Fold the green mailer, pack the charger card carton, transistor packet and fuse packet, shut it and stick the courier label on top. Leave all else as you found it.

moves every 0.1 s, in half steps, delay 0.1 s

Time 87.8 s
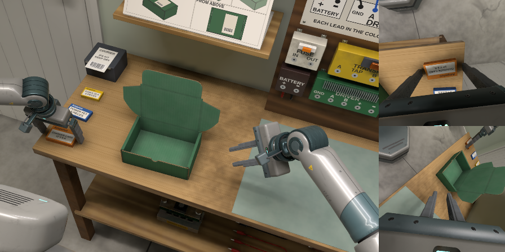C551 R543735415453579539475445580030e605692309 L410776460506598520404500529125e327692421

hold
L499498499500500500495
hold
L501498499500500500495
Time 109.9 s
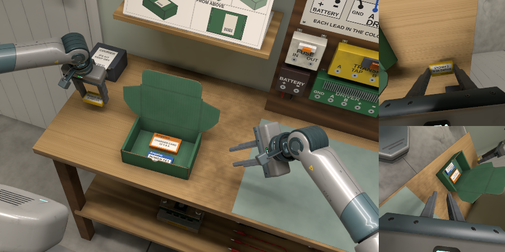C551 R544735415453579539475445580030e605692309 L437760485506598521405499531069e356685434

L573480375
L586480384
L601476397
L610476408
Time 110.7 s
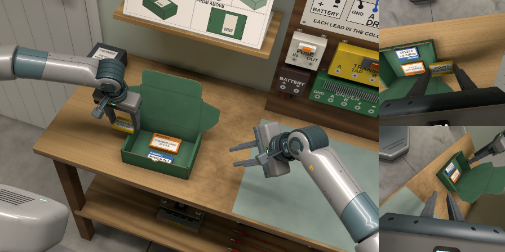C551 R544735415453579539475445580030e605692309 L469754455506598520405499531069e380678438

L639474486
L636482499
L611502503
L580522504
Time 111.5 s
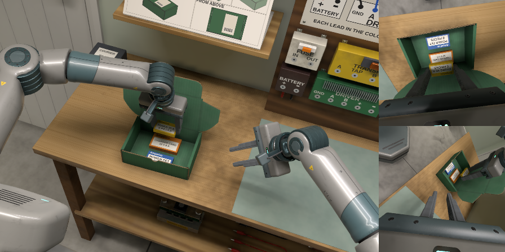C551 R544735415453579539475445580030e605692309 L496754454506598520405500531069e407680436

hold
hold
L499524499500498500500
L497552500
L497574500
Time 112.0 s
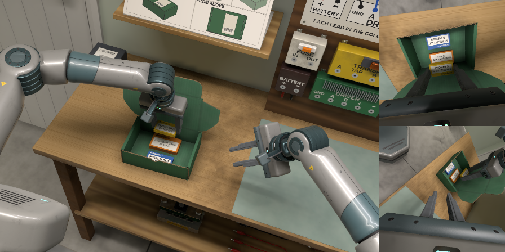C551 R544735415453579540475445580030e605692309 L496756454506598520405500530069e407681436

L497580500
L497568497
L497552497
L497532497
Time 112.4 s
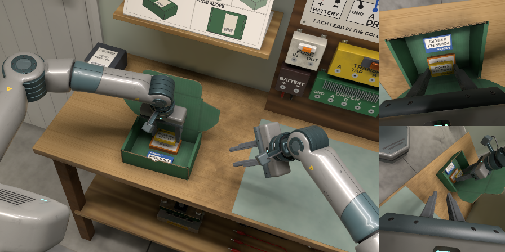C551 R544735415453579539475445580030e605692309 L496768455506598520405500530069e408688437

L497516497500500500510
L499504499500500500508
hold
hold
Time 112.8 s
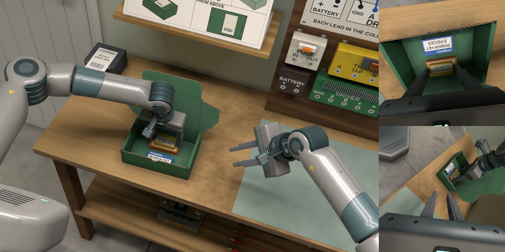C551 R544735415453579540475445580030e605692309 L496771455506598520405500530077e408689437

L497498500
hold
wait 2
R496494504499502501500 L499470499
R494490513499502504500 L497440497501498499500
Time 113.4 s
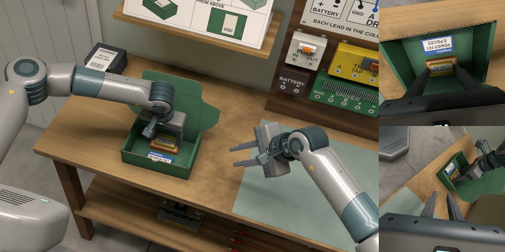C551 R544735415452579539475445580030e605692309 L496771455506598520405500530077e408689437

R493484523496504507500 L493402499498496496500
R491480527493506510497 L483386498494492495500
R490478532495508512500 L467396500484484488500e449452503
R490478534494508513500 L452422500478478483496
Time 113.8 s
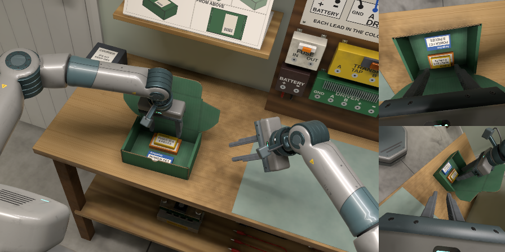C551 R543733419450577539480446582027e604692313 L494755455508598518404503526077e404681437

R490478534494508513500 L443450500472472477500
R490478534494506513500 L438468500469470475496
R490478534495506512500e489490539 L438478500469468475500
R492478536495508512497e490494534 L436482499469468475497
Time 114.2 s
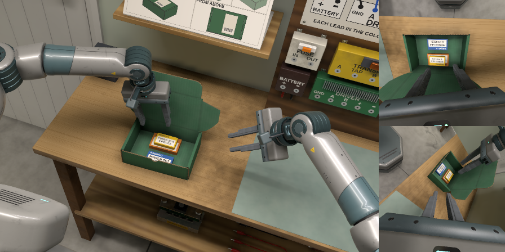C551 R542730425446575538487448584027e603691319 L485749455519598504402518509070e388681438

R490476534495508512500e489490536 L436482499469468475500
R492478533494508513500e489498536 L435482500467468473497
R490478534494508513500 L436484499467468473500
R490478534494508513500 L435484500467468473497
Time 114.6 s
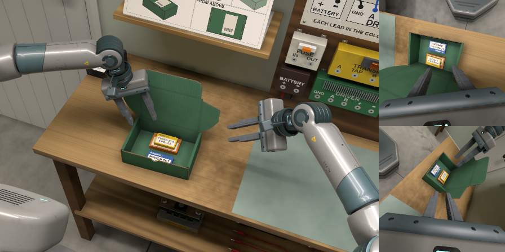C551 R541726431442572538494450587024e602690324 L475746455533594492406532488064e371686437

R490478534494508513500 L436484499469468475500
R492478536495508512497 L436484499469468475497
R490478534495508512500 L436482499469468475500
R492478533495508512500 L438484500467468473496
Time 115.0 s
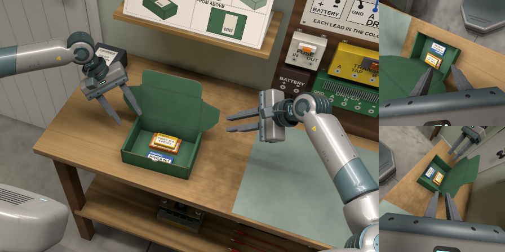C551 R540723436439570538501453588021e600690329 L465744455548587484415540466058e354692434

R492478533494508513500 L442484504466468475500
R493476534494506513497 L447488508465468476500
R493478534494506513500 L456490516465470479500
R492478536494508513500 L464496522462470482500
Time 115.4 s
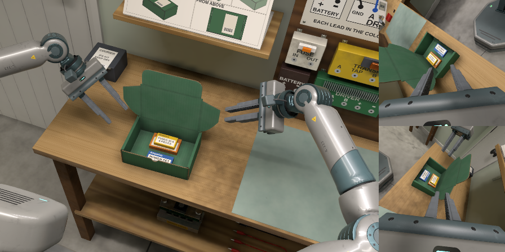C551 R538720442435566537508457590018e598690334 L457742457562576479429542444054e341698429

R493478534494508513500 L473500530461472484500
R492478533494508513500 L480502534460472485497
R492478533495508512500 L486504539458474487500
R492478533495508512496 L491504543457474488500
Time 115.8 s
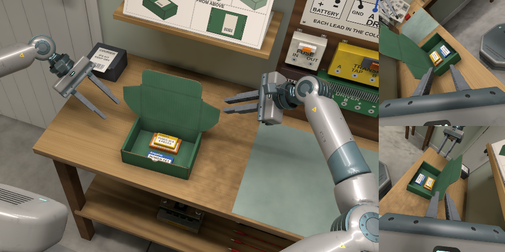C551 R537717448432563538514461591018e595690339 L453742462571565473442533426051e338703427

R493478534494508513500 L492506544457476488500
R493478534494508513500 L495506544457476488500e522530506
R493478534494508513500 L495506544457476488500e522528506
R492478533494508513500 L495506544457474488503
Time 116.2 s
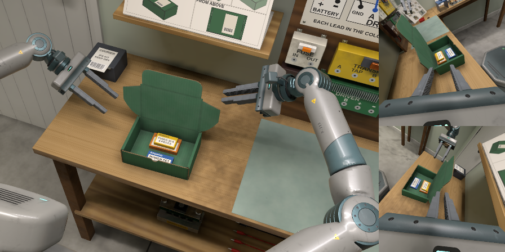C551 R536714453430560538521466592014e593689344 L452744469579553469454517413051e341708428

R492478533495508512500 L497506543457474488500
R492478533495506512496 L502508540458476489500
R493480529493506510500 L518506527466480490500
R494484524495506509500 L532504515474486493500
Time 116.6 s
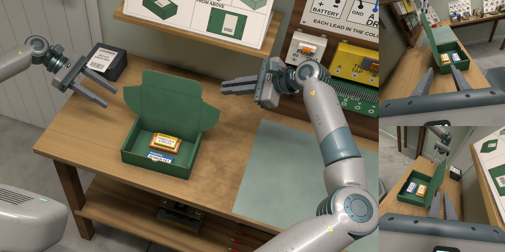C551 R535711459427557539526470592010e590689349 L453745476586541469467498406054e344713428

R497488516497504506500 L530500506486490495500
L520498499
hold
hold
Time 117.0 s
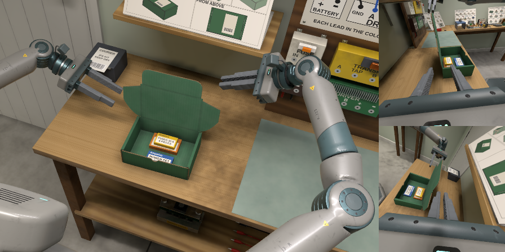C551 R535709461426555539528472592010e588689351 L456745477588538470470493405054e346714429

hold
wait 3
R500498494 L501496496
hold
hold
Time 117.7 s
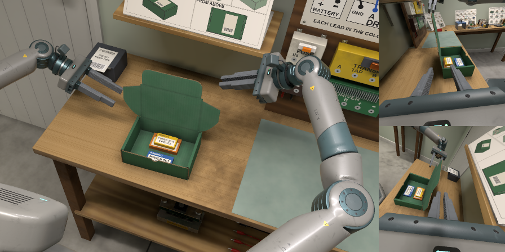C551 R535709461426555539528472592010e589689351 L457745476588537470471493405054e345714429

R500496497
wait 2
L526498492497500500500
R500498497 L556498483493498502495
L593500471
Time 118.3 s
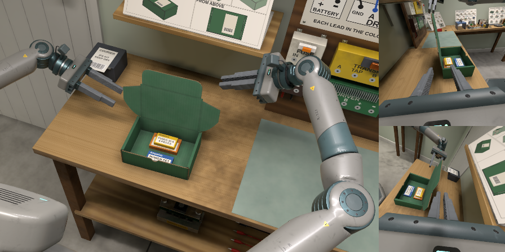C551 R535709461426555539528472592010e589689350 L458745476588537470471492405053e347715429

L616498464496498502490e563502522
L616498462e568502523
L602498465500500500500e560498520
L567498477e543502512
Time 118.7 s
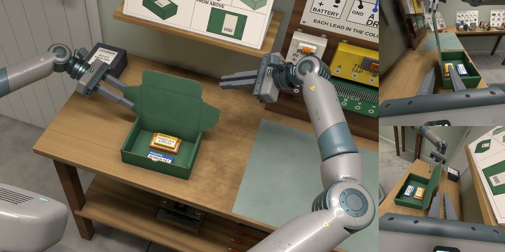C551 R535709461426555539528472592010e589689350 L475745471588537469471489405039e356715432

hold
hold
L503496497500500500462
hold
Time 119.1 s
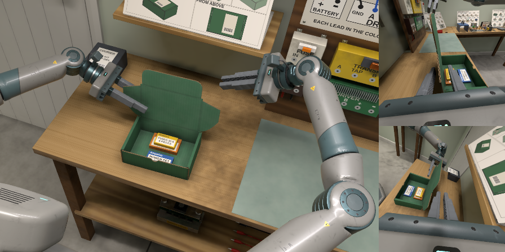C551 R535709461426555539528472592010e589689350 L481745469588537469471489405038e358715433

hold
L500498497
R494498497 L498498496504500498500
R473498503 L498498490515500495500
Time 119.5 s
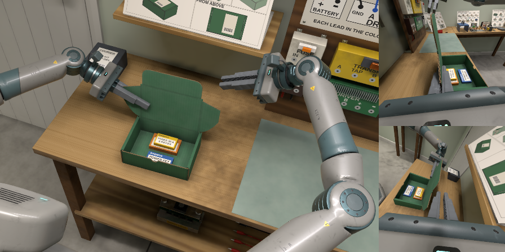C551 R535709461426555539528472592010e589689350 L482745469588537469471489405003e358715433

R445500510 L495496485526500492500
R412502517e477494531 L495496485525500493500
R385504523500498500500
R369504522
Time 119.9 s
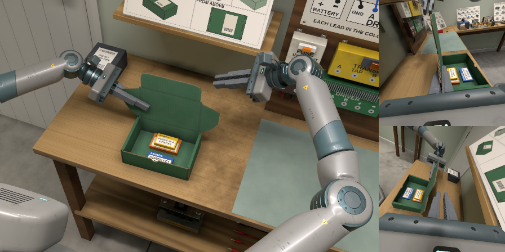C551 R526710463426555539528472592010e586688354 L481745467589537474471501404003e354715432

R365502521 L499498499
R378500516
R397498512
R432498506
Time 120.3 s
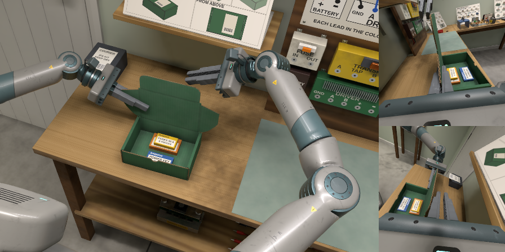C551 R506711466426555538527473592010e581687361 L481745467589537474471502404003e354716432

hold
hold
hold
hold
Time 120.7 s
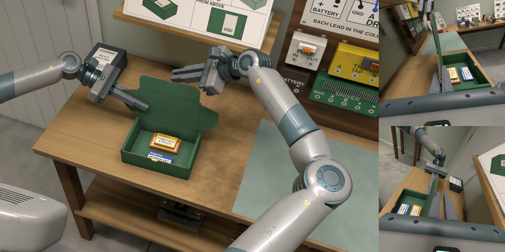C551 R500711467426555539528472592010e580687362 L481745467589538474471503404003e354716432

R493500475 L500498497
R486502455e521494473
R484506446503500500500e527494467
R486512450504500498510e524500470
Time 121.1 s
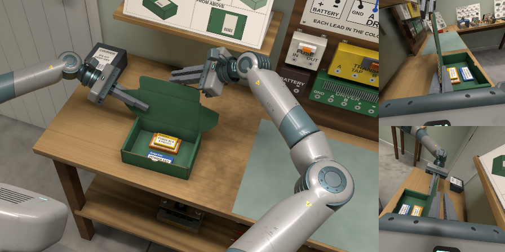C551 R499711464426555539528472592010e582686359 L481745467589538474471503404003e354716432

R489522458 L499498499500500500500
R490534467500498500516
R495548476493498502500
R498558487487498502511
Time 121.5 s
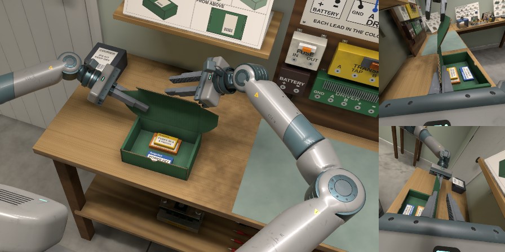C551 R497714458426554540528471591029e585688355 L481745467589537474470505405003e354716432

R501568499483500504500
R503572506482500502500
R505570512478500504500
R507564517475500504496
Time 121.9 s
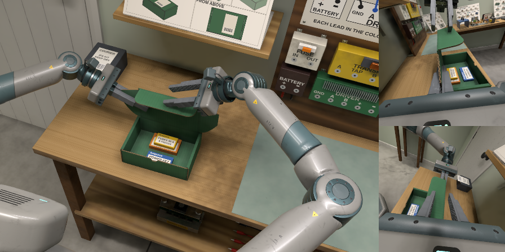C551 R497723457425555535528479594040e584693357 L481745467589538474471503404003e354716432

R507554519473500506500
R507544519476500505500 L500498497
R505528512483500504500
R502516507
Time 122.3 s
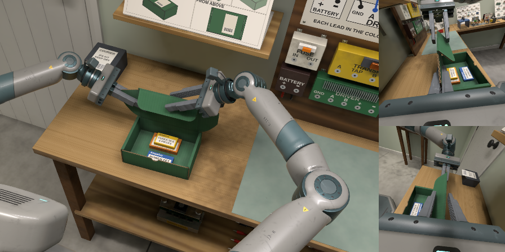C551 R498731460422557527528494596036e579697362 L481745467589538475471503404003e354716432

hold
R500504500499500499464
hold
R501498501500502500500
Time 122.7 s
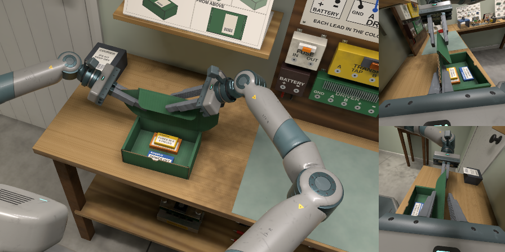C551 R498733461422558525528497596012e579697363 L481745467589538475472503404003e354716431

hold
hold
R498496496
R498494493503500500528
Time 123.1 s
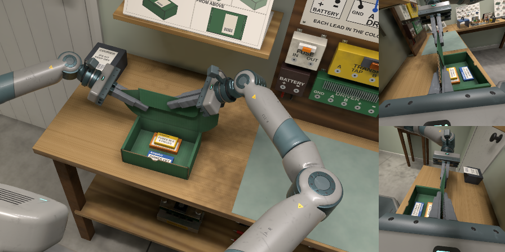C551 R498733461422558525529498596007e579697363 L481745467589538474471504404003e354716432

R495492488
R496484483504500498528
R495460482511500497500
R496434483518500495500e516466482
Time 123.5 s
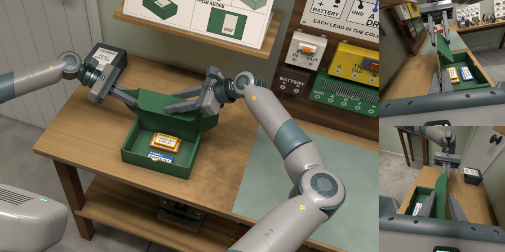C551 R497731459422558526529495596040e580696362 L481745467589538474471503404003e354716432

R497436489e513466482
R498456493511500497500
hold
hold
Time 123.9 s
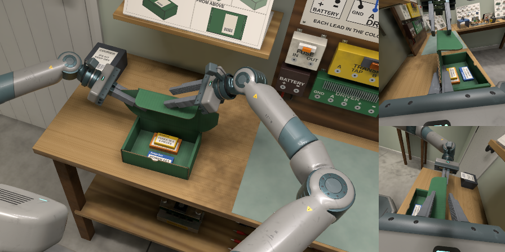C551 R497723458424557530529488595040e582691359 L481745467589538474471503404003e354716432

hold
hold
R518486495503500500500
R541472494506500500496
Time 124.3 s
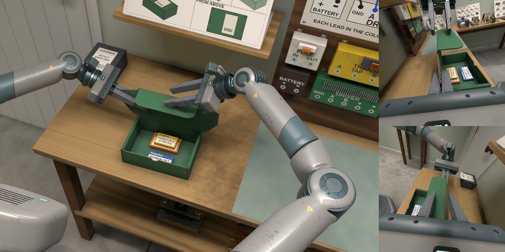C551 R497723458424557530528487595040e582691359 L481745467589538474471503404003e354716432

R570458494506504503500
R593456495506508508491
R608470500504514517500
R618486507500518524496
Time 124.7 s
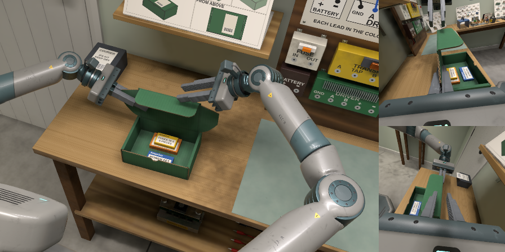C551 R510717458423553535532485594029e587691353 L481745467589538474471503404003e354716432

R622500511497522530500
R618512512496522534496
R597540509497518530500e515562468
R571570505497514521500
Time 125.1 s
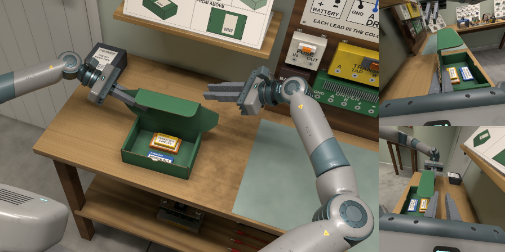C551 R529718460419541543544494589021e591700346 L481745467589538474471503404003e354716432

R541596502
R520608496500506506500
R500584479500508503500
R490550461501512501500
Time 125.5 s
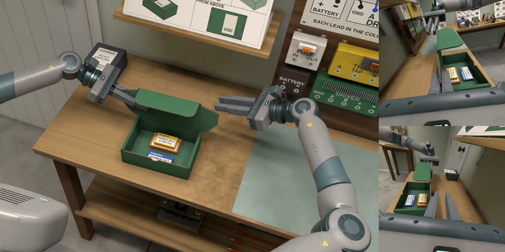C551 R534734460419537546548497587021e592710343 L481745467589538474471503404003e354716432

R481518453
R474504455500506500504
R467500468
R462500482500500500515
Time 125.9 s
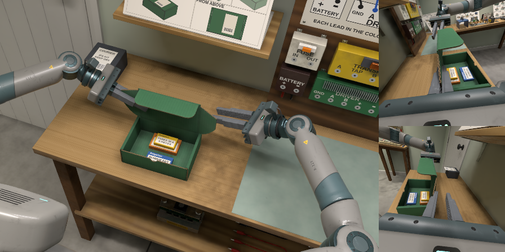C551 R531736453422537550553496585024e596711335 L481745467589538473469503405003e354716432

R453500492500494500500
R445500501500488500509
R431500508499482499500e473500554
R421500513499476499496e464502567
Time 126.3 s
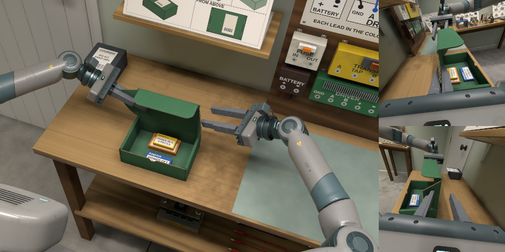C551 R524736453419537546549497587048e595711338 L481745467589538473470503405003e354716432

R423498517499474499500e456502579
R433496520500470500492e449504583
R453494522501474499500e450502579
R471496520501478499500
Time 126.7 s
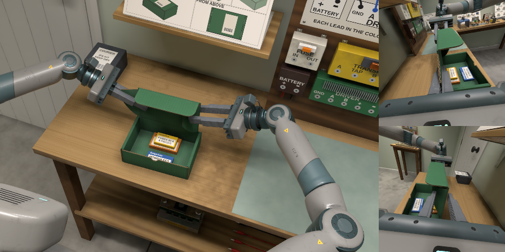C551 R514737456414537534535497594036e588711349 L481745468589538475471503404003e354716432

R485496514501484499500
hold
R497496500500496500500
R499496499500500500464
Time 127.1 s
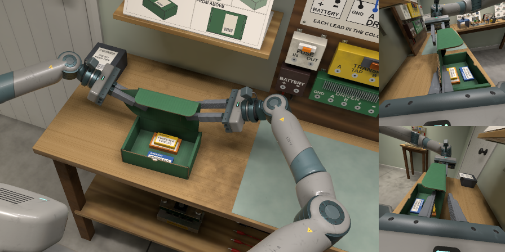C551 R512737457412538528528496596036e585711354 L481745468589538475471503404003e354716432

R499498499
hold
R499498499
hold
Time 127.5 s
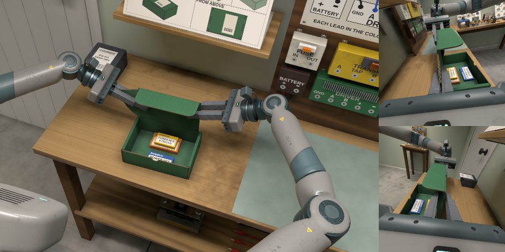C551 R512736457412538528528497596008e585711354 L481745467589538474471503404003e354716432

hold
hold
hold
L500496497500500500518
hold
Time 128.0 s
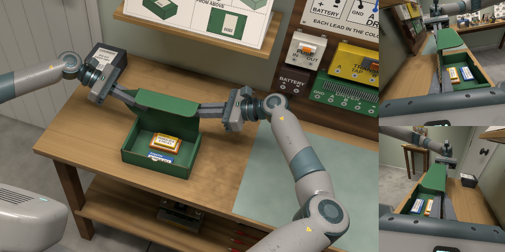C551 R512736457411538527528497596007e584711354 L481745467589538474471503404011e354716432

hold
hold
L476496505500498500500
L436492517500494500500
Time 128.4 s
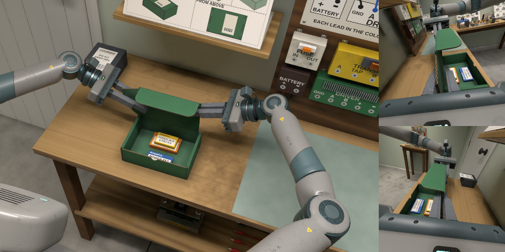C551 R512736457412538528529497596007e585711354 L481745467589538474471503404021e354716431

L398488529500492500500
L373484536501492499500
L377480540501490499500e429488471
L397474545500486500500e442480477
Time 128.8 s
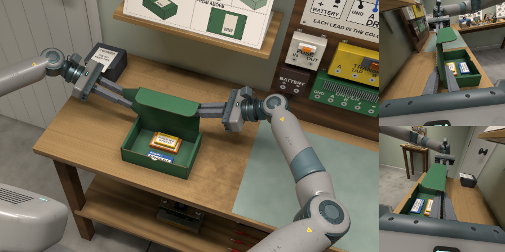C551 R512736457412538528529497596007e585711354 L464743473590537478475503403021e342715427

L437468551500484500492
L479466559500486500500
L513468552500488500500
L534472531500490500500
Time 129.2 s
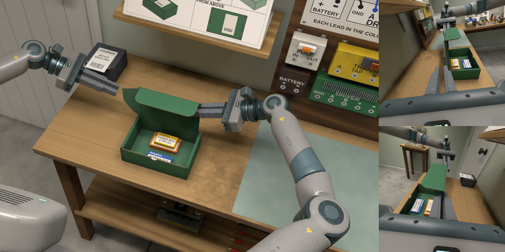C551 R512736457412538528529497596007e585711354 L457739482592537485483503402013e339711426

L545478503500490500500
L552486487500486500500
L544494469500484500508
L522498455501482499500
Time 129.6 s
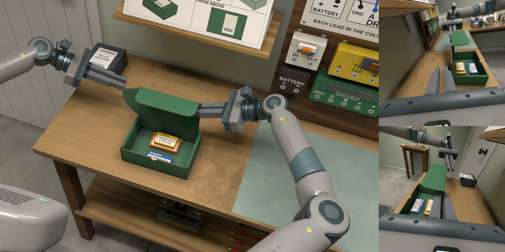C551 R512736457412538528529497596007e585711354 L464736482592537491490503401017e341710427

L503498443501484499500
L496498442
L504498447499494499505
L516498458
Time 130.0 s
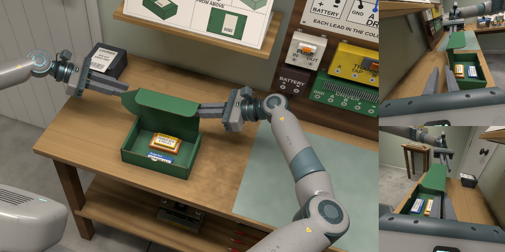C551 R512736457411538526527497596007e584711354 L465736474593537499497504400025e333709424

L528498466500504500515
L541498470500510500500
L554498470500518500509
L565498467500522500500e565508532
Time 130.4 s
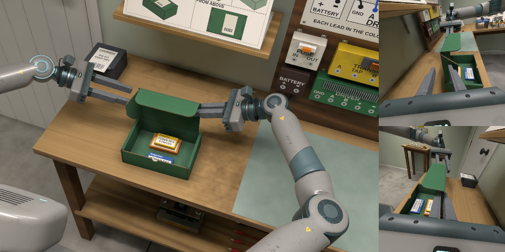C551 R512736457411538526527497596007e584711354 L470736469593537496494503400048e336709425

L572500468500526500496
L568500475500528500500
L557498487501528501492
L541498497501526501500
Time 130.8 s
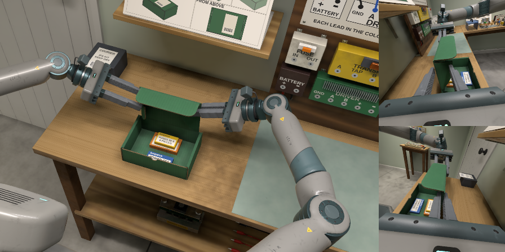C551 R512736457412538528529497596007e585711354 L480737465591537482479503402036e347710430

L526496502500518500500
L511496502500510500500
hold
L501498499500502500500
